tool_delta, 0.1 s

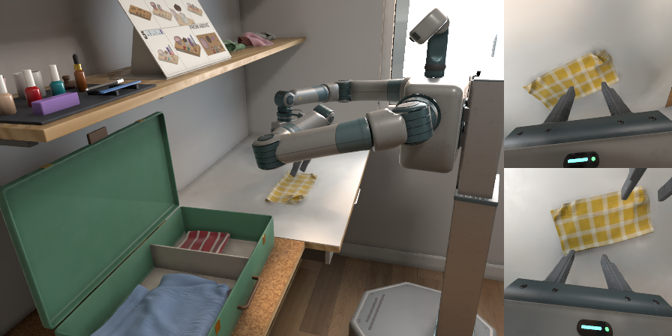R 106 626 1650, -4 100 -8, -70 -9 -71, 64. L 150 627 1480, -36 92 17, -61 -10 -78, 64. Base. Camera 738, -2 38 93, 100 7 0

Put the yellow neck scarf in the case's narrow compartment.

R513531508505499482500 L496473504498500484500 B500500500
